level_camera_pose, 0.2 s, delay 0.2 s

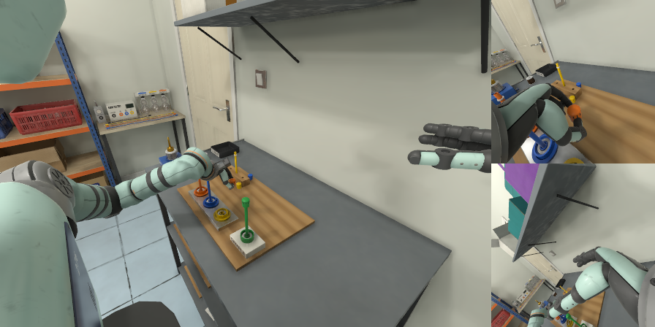R 186 96 210, -74 5 67, 67 6 74, 81, tips 13 -10 103, 18 89 104, 3 90 105. L -57 428 641, 53 85 4, 7 0 -100, 8, tips 15 -24 91, 15 -51 92, 6 -37 53. Base. Camera 548, -2 48 88, 100 3 0
R547524303426505567567506574081t500500500i500500500m500500500 L486607410553585504507500400008t500500500i500500500m500500500 B500500500

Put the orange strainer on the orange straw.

L471593419553585500499500400000t499497498i501507496
